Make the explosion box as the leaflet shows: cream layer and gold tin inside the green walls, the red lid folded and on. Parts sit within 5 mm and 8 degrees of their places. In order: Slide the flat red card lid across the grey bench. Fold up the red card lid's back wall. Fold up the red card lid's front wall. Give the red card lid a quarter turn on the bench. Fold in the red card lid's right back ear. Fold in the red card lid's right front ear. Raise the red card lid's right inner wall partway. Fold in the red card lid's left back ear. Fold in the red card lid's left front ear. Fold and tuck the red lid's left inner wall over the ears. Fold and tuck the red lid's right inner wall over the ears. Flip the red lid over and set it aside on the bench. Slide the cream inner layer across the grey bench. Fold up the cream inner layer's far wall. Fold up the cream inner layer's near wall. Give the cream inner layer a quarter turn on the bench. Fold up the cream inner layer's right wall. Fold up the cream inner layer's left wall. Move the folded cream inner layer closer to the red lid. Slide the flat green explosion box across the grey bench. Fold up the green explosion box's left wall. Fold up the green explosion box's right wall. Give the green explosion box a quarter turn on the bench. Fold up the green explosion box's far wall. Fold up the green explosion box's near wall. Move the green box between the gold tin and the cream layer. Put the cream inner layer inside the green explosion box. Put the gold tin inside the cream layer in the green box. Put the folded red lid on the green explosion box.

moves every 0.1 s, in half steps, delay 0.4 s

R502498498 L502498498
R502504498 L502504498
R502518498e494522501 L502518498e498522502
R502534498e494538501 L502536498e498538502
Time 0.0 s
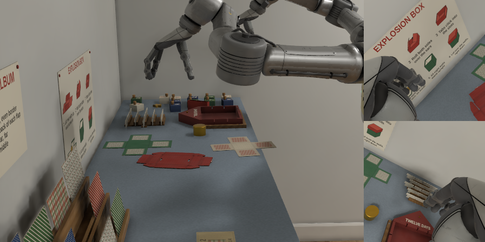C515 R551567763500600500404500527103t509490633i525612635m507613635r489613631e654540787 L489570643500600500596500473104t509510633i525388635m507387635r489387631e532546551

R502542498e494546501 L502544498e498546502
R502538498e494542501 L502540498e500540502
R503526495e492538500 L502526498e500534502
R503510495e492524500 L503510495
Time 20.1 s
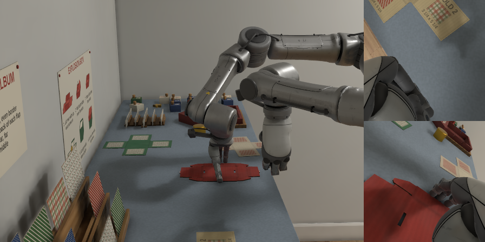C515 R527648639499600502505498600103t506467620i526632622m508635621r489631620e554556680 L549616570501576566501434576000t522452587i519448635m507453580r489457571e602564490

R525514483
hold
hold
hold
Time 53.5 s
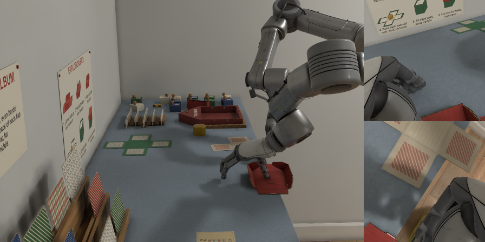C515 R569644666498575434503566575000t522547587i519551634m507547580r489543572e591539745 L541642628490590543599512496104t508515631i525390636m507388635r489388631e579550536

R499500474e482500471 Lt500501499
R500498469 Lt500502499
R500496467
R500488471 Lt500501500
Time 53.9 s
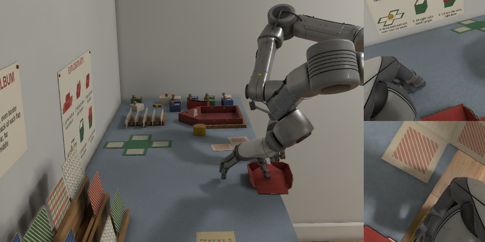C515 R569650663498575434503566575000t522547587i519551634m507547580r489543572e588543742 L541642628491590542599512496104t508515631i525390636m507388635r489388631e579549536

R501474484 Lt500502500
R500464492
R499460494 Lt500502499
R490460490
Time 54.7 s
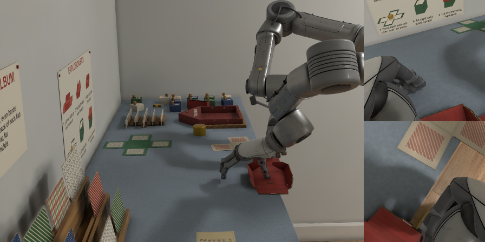C515 R568641656497576435503566575000t522547587i519552635m507547580r489543572e586538736 L541642628491590543599512496104t508515631i525390636m507388635r489388631e579549536

R481474455e484492460
R491472463
R498462482
R501450516506500501500 L504502499
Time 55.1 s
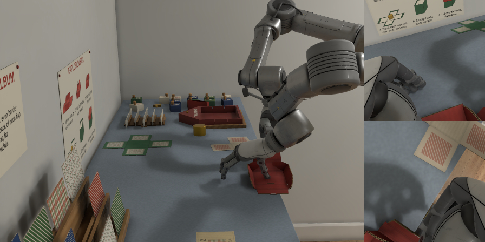C515 R561634650498576435503565576000t522547587i519552635m507547580r489543572e585536732 L541642628490590543599512496104t508515630i525390636m507388635r489388631e579549536

R503446556518500500500 L504494499
R505450576526500499500 L504480499e502486502
R506456572526500499500 L502464500
R506468550518500498500 L502452500t500498501
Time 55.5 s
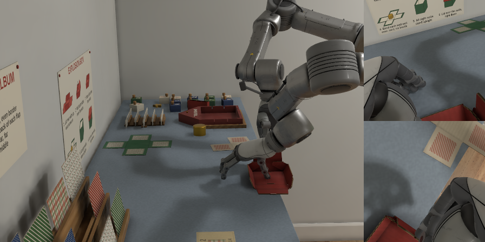C515 R559625648497578437503563578000t522547587i519551634m507547580r489543572e585531729 L542642628491590543599512496104t508515631i525390636m507388635r489388631e579549536

R503484524 L502446500t500497502
R501498506504500499500 L500444490
L499442474t501495502
R502500500 L500454471
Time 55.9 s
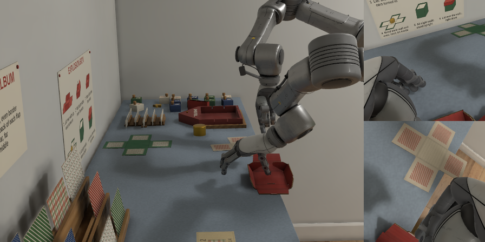C515 R560617661498586449503551586000t522547587i519551634m507547580r489543572e591523734 L542635628489590543599514496104t508515631i525390636m507388635r489388631e580544535

L503476483
hold
hold
hold
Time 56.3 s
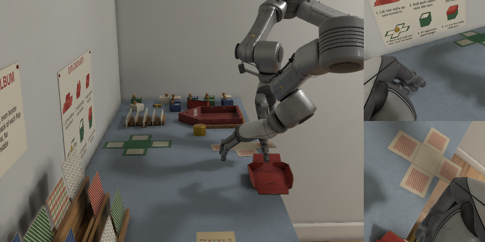C515 R560618661498587450503550586000t522547587i519551634m507547580r489543572e591523733 L541625624489590543599514496104t509510633i525390636m507388635r489388631e585535531

hold
Rt500500503i499506502m500500501
Rt497495523i497530505m499504510r500500506
Rt492473542i499558499m498529535r498512530 L502498500
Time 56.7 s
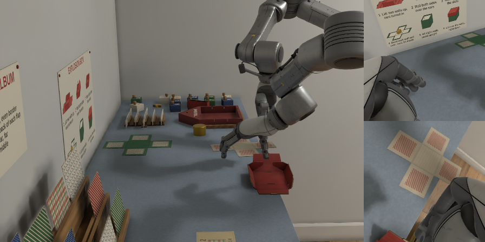C515 R560618661498587450503550586000t522547587i519551634m507547580r489543572e591523733 L541625624489590543599514496104t509509633i525390636m507388635r489388631e585535530

Rt487441540i503577482m499572538r498552549
Rt486418506i506566473m499589520r498589534
Rt491440490i506534480m501568498r498583509
Rt496467483i505513489m502531490r503548491
Rt499486489i503503495m502509494r503515493
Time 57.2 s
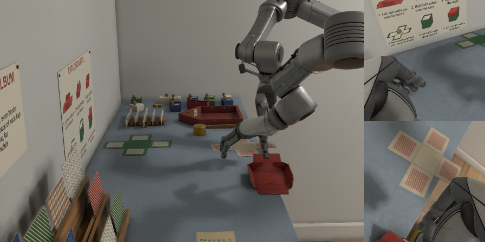C515 R560618661498587450503550586048t515524628i517604635m505573615r487554603e591523733 L541625623489590543599514496104t509509633i525390636m507388635r489388631e585535530

Ri502503497m501503498r502509494
Lt500497501i500496499
Lt503477505i501489496m500491499r500497499
Lt510438500i503471485m499478496r498485495
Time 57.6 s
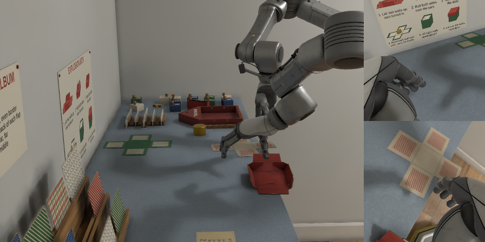C515 R560618661498587450503550586103t506464619i524640614m506640614r487635614e591523733 L541625623489590543599514496104t509509633i525390636m507388635r489388631e585535530

Lt517407481i504464476m498462487r495471488
Lt517413468i503467474m498461482r493464479
Lr495477485
Li501492491m500486488r497488490
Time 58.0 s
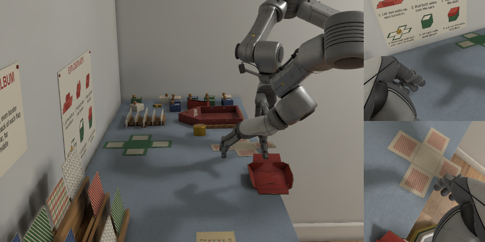C515 R560618661498587450503550586103t506461615i525642612m507643612r488643609e591523733 L541625623489590543599514496098t511497636i525383633m507383635r489386631e585535530

Lt502494494i499502502m500496495
Lt499505500i493526521m499522514r500508506
Lt497521497i489560532m499577518r502551521
Lt495541487i492587524m501608483r506595500
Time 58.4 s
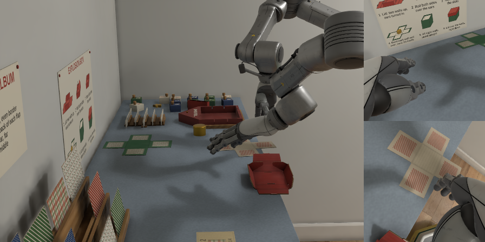C515 R560618661498587450503550586103t506461615i525642612m507643612r488643608e591523733 L541625623489590543599514496042t529401607i529346606m505340616r482349612e585535530

Lt494546482i496573509m503587452r507594459
Lt496533483i500547498m503540450r505557446
Li501520496r502517463
Lt500503498r501502489
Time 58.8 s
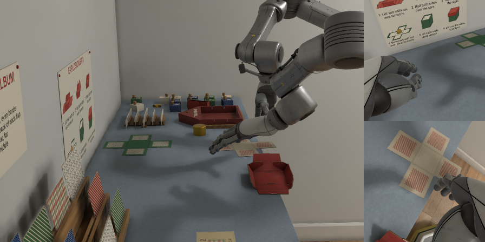C515 R560618661498587450503550586103t506461615i525642612m507643612r488643608e591523733 L541625623489590543599514496007t528410605i520385633m504389635r483378628e585535530

Lt500502499i501504499m500500497r500500493
R498500492501490506500t500501501i500496504m500497504r500497503e495494487 L503498493503490493500i499500500
R492504479503474516500t501505504i500493507m500493507r500493507 L503500485505476483500i499500500
R485508464507456525500t501508507i500490509m500490509r500490509 L501500475507460472500e498486513
